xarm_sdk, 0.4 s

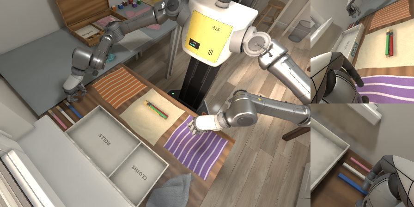R 740 -345 75, -1 0 -100, 100 -2 -1, 10, tips 17 32 122, 18 70 124, 6 47 80, -11 44 71. L 497 240 113, 0 0 -100, -58 82 0, 9, tips 17 -32 123, 18 -69 124, 7 -47 80, -11 -44 71. Base. Camera 881 251 774, -46 -32 -83, -64 77 6
right.set_servo_cartesian([739.9, -345.0, 74.7, -179.4, 0.1, 89.0])
right.set_gripper_position(78)
right.move_thumb(16.7, 32.3, 122.3)
right.move_index(18.1, 69.6, 123.9)
right.move_middle(6.4, 46.7, 80.0)
right.move_ring(-10.9, 43.5, 71.3)
left.set_servo_cartesian([497.2, 240.0, 113.4, -180.0, 0.0, -144.8])
left.set_gripper_position(78)
left.move_thumb(16.6, -32.2, 122.5)
left.move_index(18.1, -69.1, 124.1)
left.move_middle(7.0, -46.7, 79.9)
left.move_ring(-10.8, -43.9, 70.8)
base.move(0.0, 0.0, 0.0)

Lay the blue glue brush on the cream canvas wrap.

right.set_servo_cartesian([796.1, -372.0, 52.5, -180.0, 0.3, 88.9])
right.set_gripper_position(76)
right.move_thumb(16.8, 32.2, 122.3)
right.move_index(18.0, 69.6, 123.9)
right.move_middle(6.2, 46.7, 80.1)
right.move_ring(-10.8, 43.5, 71.4)
left.set_servo_cartesian([497.1, 240.1, 113.2, -180.0, -0.1, -144.8])
left.set_gripper_position(77)
left.move_thumb(16.9, -32.9, 122.5)
left.move_index(18.0, -69.1, 124.0)
left.move_middle(7.0, -46.7, 80.0)
left.move_ring(-10.8, -43.8, 70.2)
base.move(0.0, 0.3, 0.0)
